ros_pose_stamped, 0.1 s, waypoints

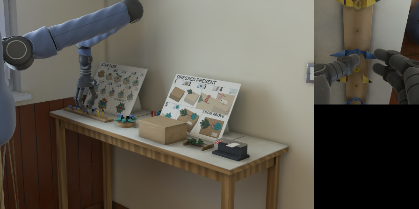R 511 -551 63, -1 1 -100, -54 84 1, 24, tips 0 -24 177, 15 22 178, -15 23 178. Base. Camera -2057 -442 645, 96 -19 -22, -20 -98 1
pose: {position: {x: 0.5112, y: -0.5506, z: 0.0627}, orientation: {x: 0.284, y: -0.959, z: -0.007, w: 0.001}}
gripper: {position: 0.0240}
thumb: {thumb_x: 0.0000, thumb_y: -0.0240, thumb_z: 0.1768}
index: {index_x: 0.0152, index_y: 0.0224, index_z: 0.1780}
middle: {middle_x: -0.0152, middle_y: 0.0225, middle_z: 0.1779}
base: {forward: 0.0000, left: 0.0000, turn_left: 0.000}

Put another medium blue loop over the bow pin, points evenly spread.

pose: {position: {x: 0.5103, y: -0.5511, z: 0.0461}, orientation: {x: 0.279, y: -0.960, z: -0.007, w: 0.001}}
gripper: {position: 0.0239}
thumb: {thumb_x: 0.0000, thumb_y: -0.0233, thumb_z: 0.1767}
index: {index_x: 0.0152, index_y: 0.0225, index_z: 0.1779}
middle: {middle_x: -0.0152, middle_y: 0.0218, middle_z: 0.1779}
base: {forward: 0.0000, left: 0.0001, turn_left: 0.001}
